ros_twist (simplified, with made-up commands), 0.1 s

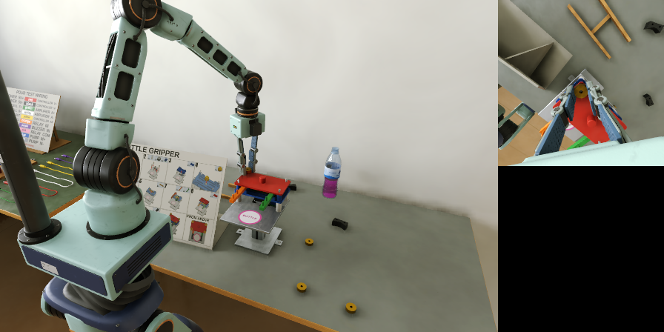R 435 -167 232, 0 1 -100, 87 -49 0, 24. Base. Camera -457 -562 743, 81 35 -46, 40 -92 0

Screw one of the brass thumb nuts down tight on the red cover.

twist: {linear: {x: 0.000, y: 0.000, z: 0.000}, angular: {x: -0.01, y: -0.01, z: -1.22}}
gripper: {position: 0.015}
cmd_vel: {linear: {x: 0.000, y: 0.000}, angular: {z: 0.00}}
